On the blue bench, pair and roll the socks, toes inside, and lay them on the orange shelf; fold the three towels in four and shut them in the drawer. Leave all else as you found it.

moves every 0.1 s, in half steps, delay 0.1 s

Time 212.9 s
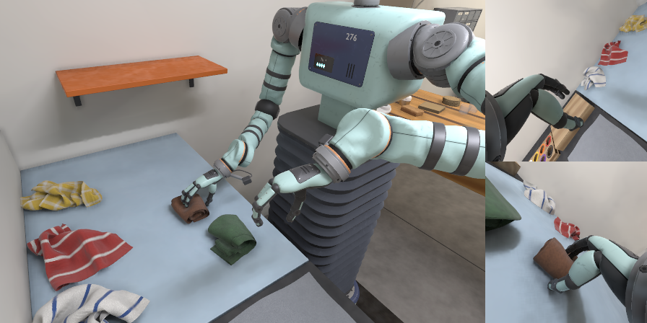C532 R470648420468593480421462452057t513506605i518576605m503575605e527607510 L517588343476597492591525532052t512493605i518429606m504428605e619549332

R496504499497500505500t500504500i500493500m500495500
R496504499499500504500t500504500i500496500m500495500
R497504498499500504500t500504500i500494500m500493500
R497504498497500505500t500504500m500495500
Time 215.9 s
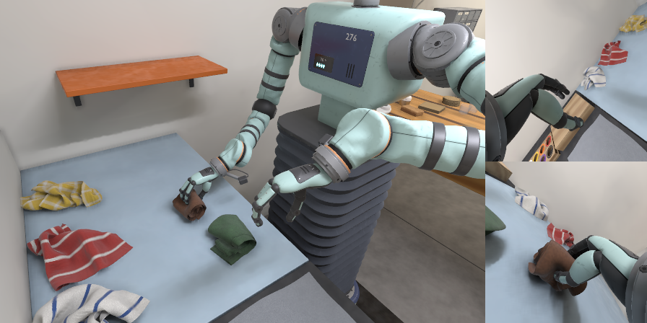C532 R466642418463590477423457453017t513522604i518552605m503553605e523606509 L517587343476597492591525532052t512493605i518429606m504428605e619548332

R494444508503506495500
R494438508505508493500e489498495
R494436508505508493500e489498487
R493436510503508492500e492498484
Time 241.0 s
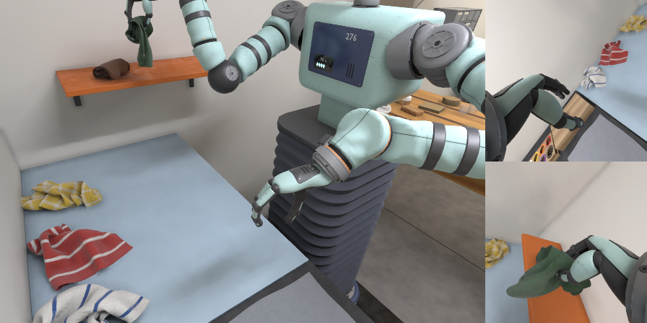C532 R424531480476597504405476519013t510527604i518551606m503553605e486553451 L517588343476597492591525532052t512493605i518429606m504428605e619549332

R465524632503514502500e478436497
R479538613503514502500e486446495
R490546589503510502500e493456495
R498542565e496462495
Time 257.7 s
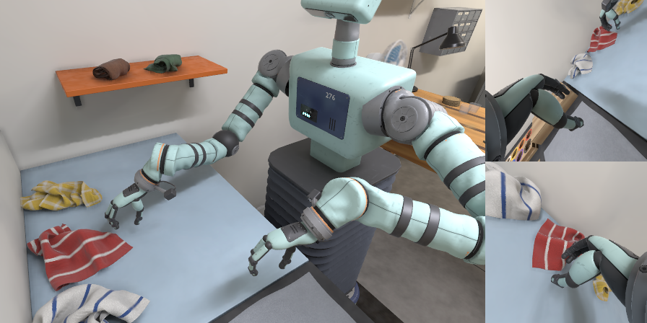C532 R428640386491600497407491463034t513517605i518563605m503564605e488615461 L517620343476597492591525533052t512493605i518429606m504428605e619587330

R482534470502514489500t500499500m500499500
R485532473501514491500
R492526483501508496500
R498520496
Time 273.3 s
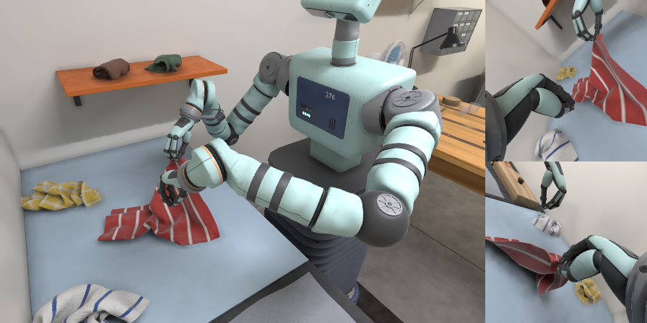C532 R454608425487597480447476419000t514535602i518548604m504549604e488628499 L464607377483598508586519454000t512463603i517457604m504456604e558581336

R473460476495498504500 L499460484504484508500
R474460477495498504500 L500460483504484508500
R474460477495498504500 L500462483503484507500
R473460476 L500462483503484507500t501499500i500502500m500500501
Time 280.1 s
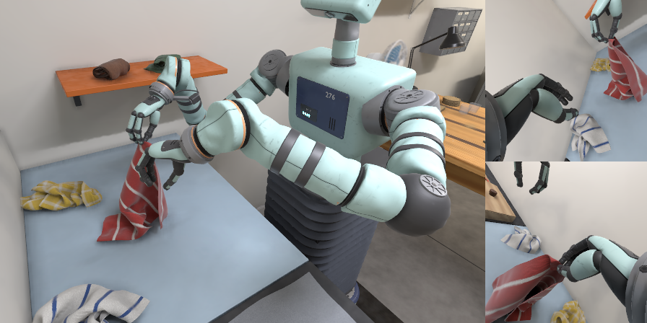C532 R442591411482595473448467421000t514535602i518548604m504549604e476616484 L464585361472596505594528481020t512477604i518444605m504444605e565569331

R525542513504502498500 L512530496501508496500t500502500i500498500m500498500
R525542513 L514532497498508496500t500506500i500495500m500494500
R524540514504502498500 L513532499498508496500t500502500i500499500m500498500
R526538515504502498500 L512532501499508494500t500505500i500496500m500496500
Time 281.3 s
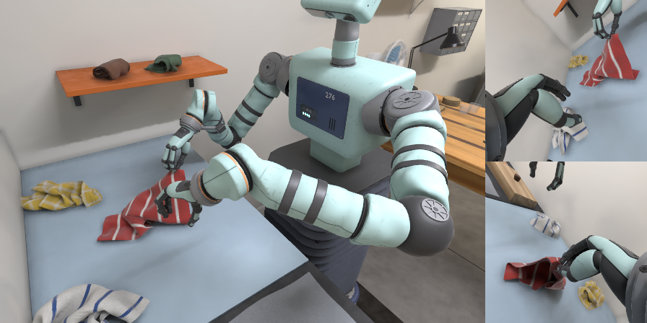C532 R458617421486597480445476420000t514535602i518548604m504549604e494632498 L472606360483598506590518461042t513488604i518433605m504433605e570579330

R526540515502502497500 L513532502499510494500
R526540515504500498500 L512532501498510496500t500503500i500497500m500497500
R525538517504500498500 L511532502498508496500
R525536520504500498500 L509530504498510496500t500502500
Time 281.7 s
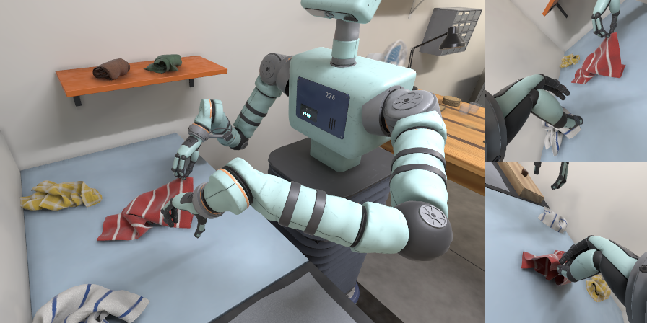C532 R463626424487598483443479420000t514535602i518548604m504549604e501635504 L474613360487599506588514455048t513491605i518430605m504430605e570582331

R524532521 L508530506498512496500
R523528523502500497500 L508530506498512496500
R523528523 L507528505498510496500
R523530523503500499500 L505528506498510496500
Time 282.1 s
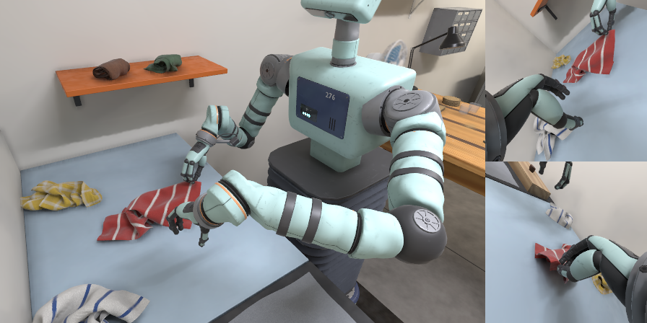C532 R469632429489598484443481420000t514535602i518548604m504549604e507637510 L476620361491599506584511447049t513492605i518430605m504430605e570585332

R523530523504500498500 L507528507497512498500
R526528523 L508528506497512498500
R525528524501500498500 L507528505496512495500
R523530523504500498500 L507528505496512495500
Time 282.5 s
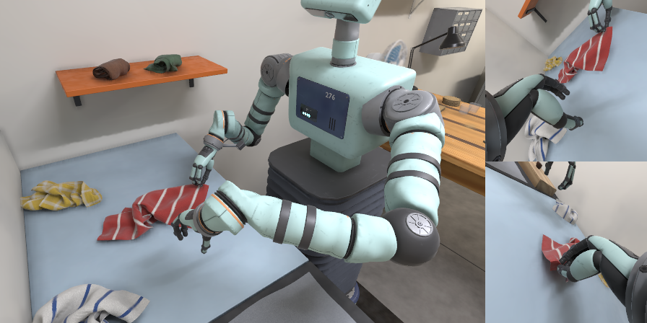C532 R474639434490599486443483420000t514535602i518548604m504549604e514638518 L477626362494600504579507439049t513492605i518430605m504430605e568588333

R523530523 L505528506498512496500
R524530521501500498500 L507528505498512496500
R522528520501500498500 L508526506497512498500
R514516515 L505518503
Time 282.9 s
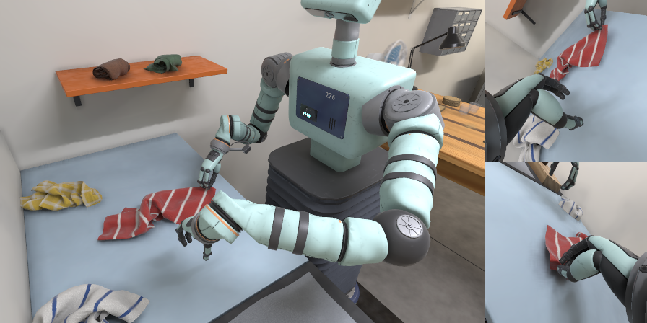C532 R479645439491599488442485420000t514535602i518548604m504549604e520637524 L479632363497600502573504432049t513492605i518430605m504430605e567590335

R505506506501500498500 L502506501
hold
hold
hold
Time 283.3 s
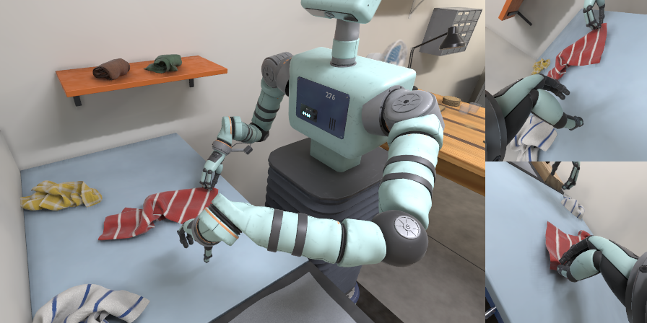C532 R479645439492599489442486419000t514535602i518548604m504549604e521637525 L479633363497600502573504431049t513492605i518430605m504430605e567590335

R488486499499502502500
R477472499498506503500
R474468499496506502500 L502502501
R474468499495506504500
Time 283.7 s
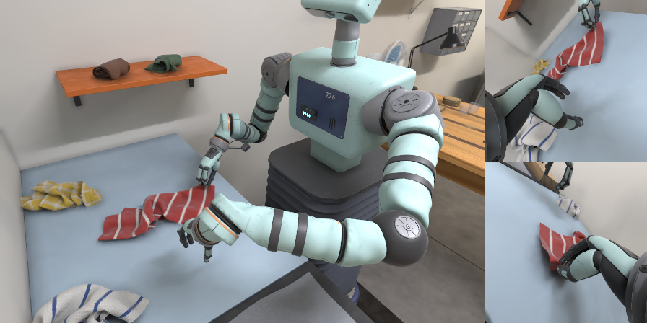C532 R475640439490599487440484422000t514535602i518548604m504549604e517637522 L479633363497600502573504431049t513492605i518430605m504430605e567590335

R474468499497506505500
R474468499498506503500
R472468498496506502500
R473470501495506504500
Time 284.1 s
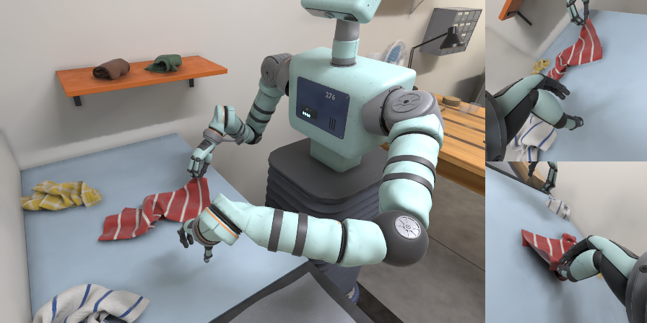C532 R468633438488598485437480425000t514535602i518548604m504549604e512637518 L479633363497600502573504431049t513492605i518430605m504430605e567591335

R474482514497506505500
R473492525497506505500
R472496530494506505500
R472498530494506505500
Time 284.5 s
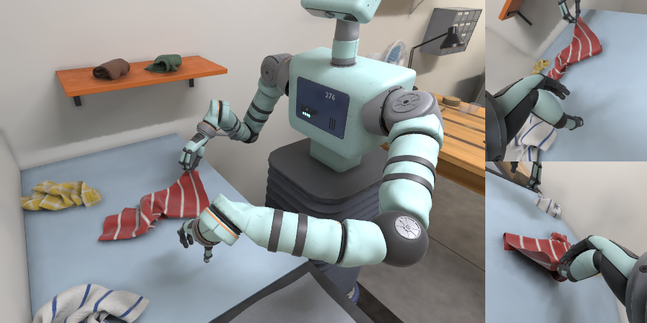C532 R462629442483597482434475429000t514535602i518548604m504549604e510636521 L479633363497600502573504431049t513492605i518430605m504430605e567591335

R472498530495506507500
R472498530495506507500
R472498530495506507500
R472498530494508505500
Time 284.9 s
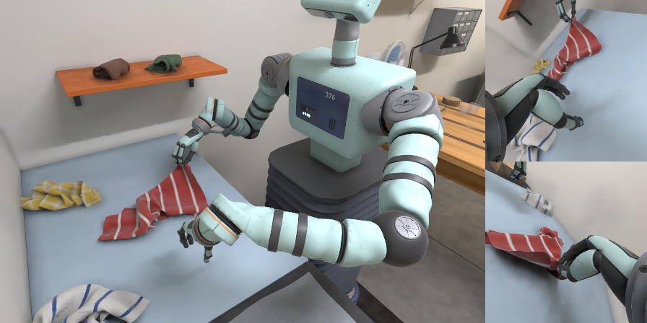C532 R455629449478595479433470433000t514535602i518548604m504549604e512634527 L479633363497600502573504431049t513492605i518430605m504430605e567591335

R472498530494508505500e510498514
R475498526497506505500e508498510
R486500517498504503500
hold
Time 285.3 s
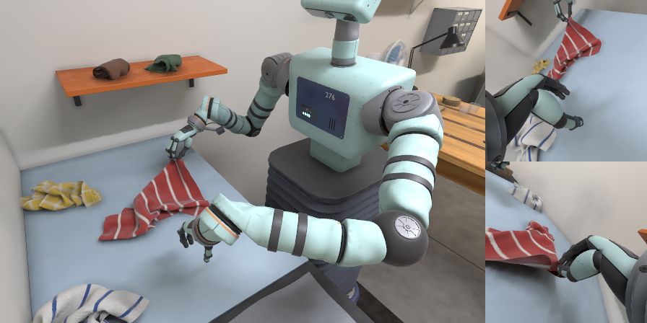C532 R450628454475594477431466437000t514535602i518548604m504549604e514633530 L479633363497600502573504431049t513492605i518430605m504430605e567590335

hold
R503500499
hold
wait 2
L500506532500492500500t500499500
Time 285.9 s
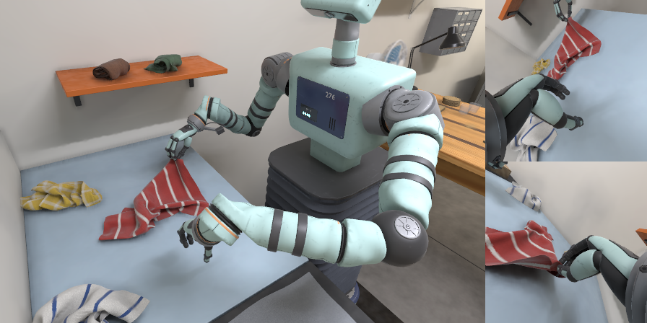C532 R450628454474594477431465437000t514535602i518548604m504549604e514633530 L479633363497600502573504431049t513492605i518430605m504430605e567590335

L498512564500482500500
L497514575500480500500t500495500i500503500m500502500
L497514575498480499500t500498500i500502500
L498514574498480499500t500496500i500502500
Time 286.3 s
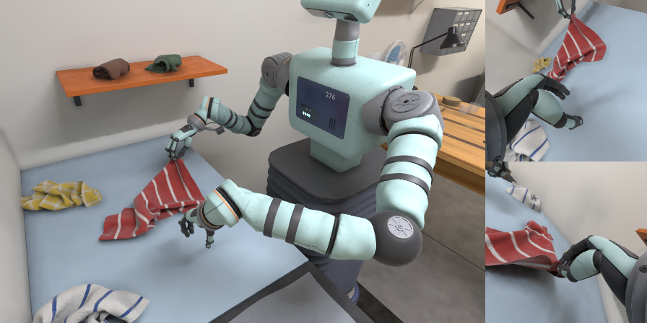C532 R450628454474594477431465437000t514535602i518548604m504549604e514633530 L478636380498600501583502444044t513489605i518432605m504431605e565592337

L498514574500478500500t500501500
L498514574502478501500t500501500m500501500
L498514574500480500500t500501500
L498516574501480498500t500495500i500503500m500502500
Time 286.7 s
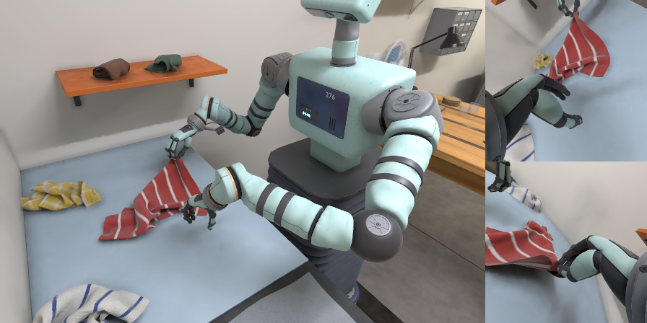C532 R450628454474594477431465437000t514535602i518548604m504549604e514633530 L477639394498600500590502457044t513489605i518432606m504432605e559596342

L496514573500480500500t500499500i500502500
L494516559500482500500t500496500i500503500m500502500
L491518545500486500500t500501500i499500500
L492520540500486500500i499500500
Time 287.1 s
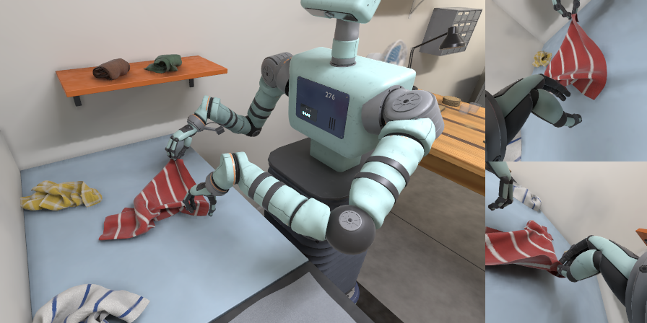C532 R450628454474594477431465437000t514535602i518548604m504549604e514633530 L475642408498600500595501469039t513486605i518435606m504434605e553601350

L492520540500486500500t500501500i500499500
L490520539500488500500
L491518535499488502500i501500500
L497512522501492503500
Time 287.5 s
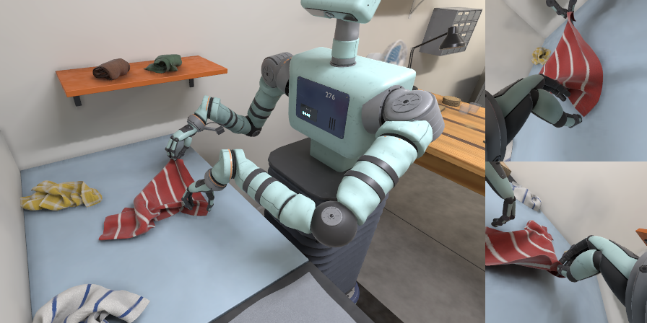C532 R450628454474594477430465437000t514535602i518548604m504549604e514633530 L472646416499600500598501479040t513487605i518434606m504434605e548605358

hold
L503502499500500500500
L501500498
hold
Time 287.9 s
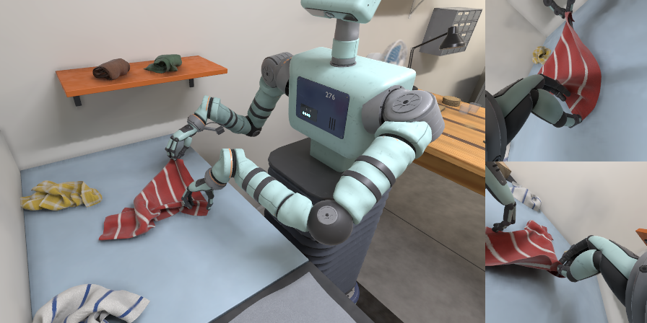C532 R450628454474594477431465437000t514535602i518548604m504549604e514633530 L472646417498600500598502480040t513487605i518434606m504434605e548606359

hold
hold
L501510503
L498518503
L496518502
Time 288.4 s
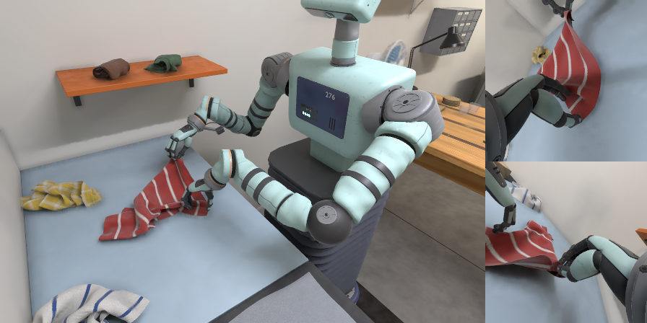C532 R450628454474594477431465437000t514535602i518548604m504549604e514633530 L472648417498600500598502480040t513487605i518434606m504434605e548607360

L495518504501500503500
L497518505
L499514504
L501512503t501497500i500502500m500502500
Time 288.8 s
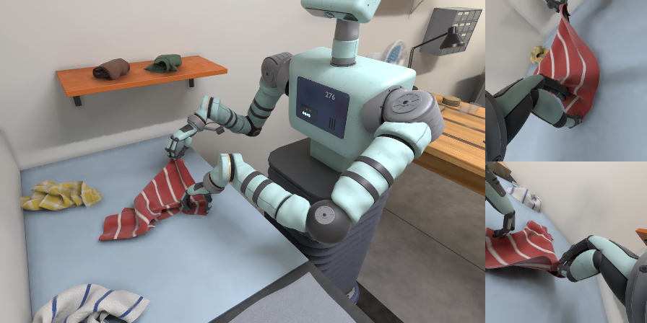C532 R450628454474594477431465437000t514535602i518548604m504549604e514633530 L471651418497600500598503480041t511488604i518434606m504434605e548608362

Lt502495500i499503500
Lt502490499i499506499m500503499
Lt502486498i499508499m500504499
Lt502486498i500507499m500504499
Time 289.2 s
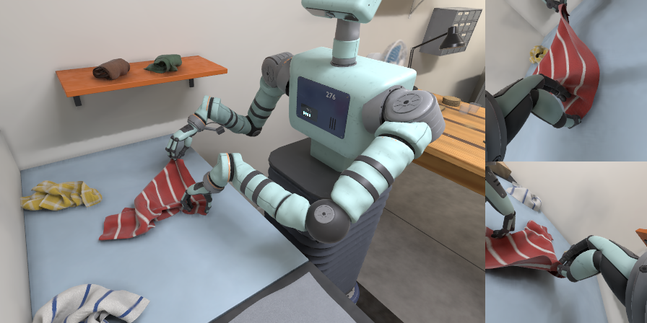C532 R450628454474594477431465437000t514535602i518548604m504549604e514633530 L471651418498600500598502480032t511483604i517440605m504437605e548608362

Lt502489498i500506499m500504499
Lt501492499i500505499m500505500
Li500505499
Lt501496500m500503500
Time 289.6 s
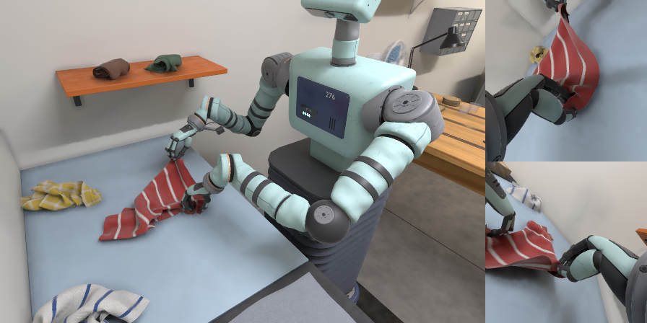C532 R450628454474594477431465437000t514535602i518548604m504549604e514633530 L470651419497600500598503480014t513471602i517446604m504443604e548608362

Lt501497500i500504500m500503500
Lt501497500m500503500
Lt500497500i500503500m500503500
Lt500497499i500503499m500503500
Lt500496499i500504499m500503500
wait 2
Lm500503500
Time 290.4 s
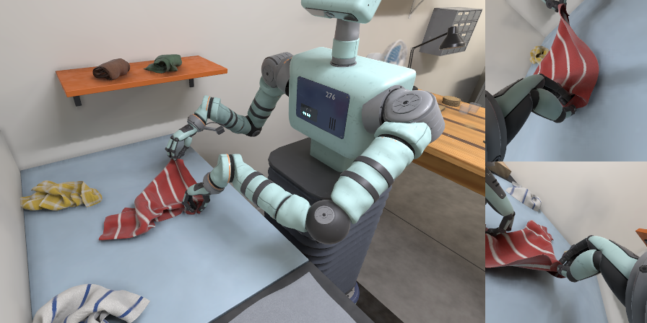C532 R450628454474594477431465437000t514535602i518548604m504549604e514633530 L470651419497600500598503480005t514468602i517452604m504448604e548608362

Lt500496499
Li500503500
Lt500495499m500503500
hold
Li500503499m500504500
Lt500495499i500504499
hold
Lm500504499
Lt500494498
Li500504498
Lm500503499
R499500497500498500500 L501498498500498500500i500504499m500502500
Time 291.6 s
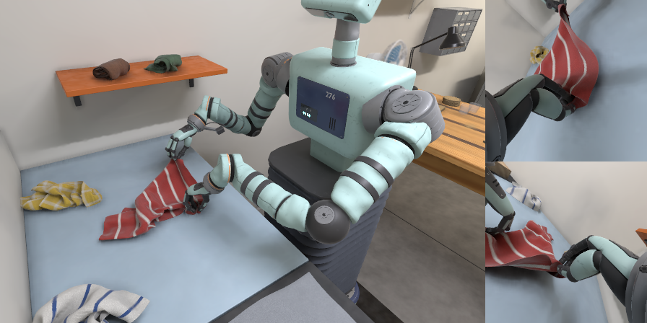C532 R450628454474594477431465437000t514535602i518548604m504549604e514633530 L471651418497600500598503480001t513466602i517453604m503451604e548608362

R499498497 L502486497501498503500
R499498497500496500500 L502478497502498504500
R499496497 L502476497501496503500t500495499i500504499m500501500
R499496497500498500500 L502478497499496504500
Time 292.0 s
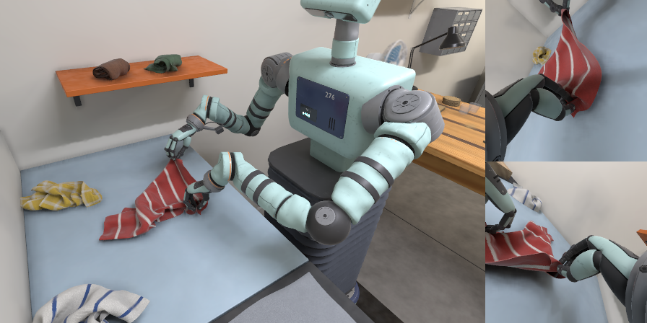C532 R449627453475594476432466435000t514535602i518548604m504549604e512633530 L471648418495600501598505482000t513466602i518453604m503453604e548607361

R499498497500496500500 L502476497501496506500i500505499m500501500
R498496492500496500500 L501470491501496506500t501494498m500502500
R495492487501496498500 L501464484501494506500i499506498
R493490485501494498500 L503464478500492507500t501493498
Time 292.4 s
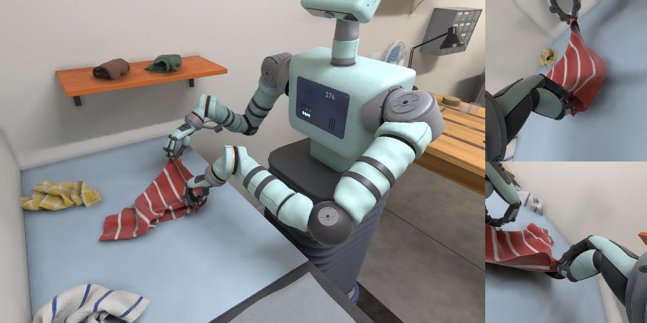C532 R448626451476594476434466433000t514535602i518548604m504549604e508632529 L470640416491600501599509486000t513465603i518454605m503454604e549606358

R494488484501494498500 L503462478500494507500i499506498
R494490484503494499500 L504462481500494507500m500502500
R493490485 L502462479500492507500i500507497m500502499
R493490485500496500500 L502462479500492507500t501492497
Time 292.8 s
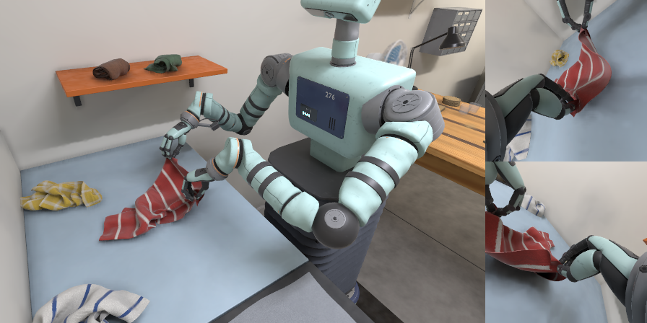C532 R446623448478595476436468430000t514535602i518548604m504549604e502630527 L470632411486599501599514491000t513465603i517453605m503454604e550604355

R493490485501494498500 L504462481502492508500m500502499
R493488485501494498500 L504462481502494508500
R495490487500494500500 L502464482501494506500
R498494492 L501478488
